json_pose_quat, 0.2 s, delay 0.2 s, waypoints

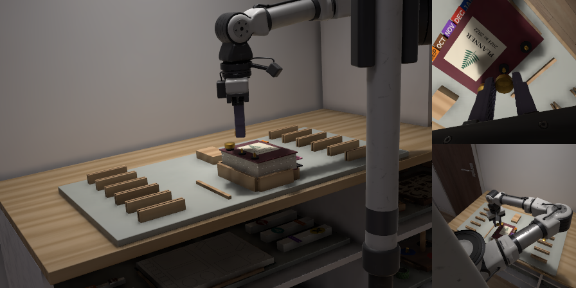R 531 283 136, 1 1 -100, -97 24 -1, 24. Base. Camera -612 524 418, 95 -15 -26, -18 -98 -8
{"arm": {"position": [0.531, 0.283, 0.136], "rotation": [0.006, -0.618, 0.786, -0.001], "gripper": 0.024}, "base": [0.000, 0.000, 0.000]}

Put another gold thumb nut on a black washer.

{"arm": {"position": [0.531, 0.284, 0.119], "rotation": [0.004, -0.614, 0.790, 0.000], "gripper": 0.000}, "base": [0.000, 0.001, 0.000]}
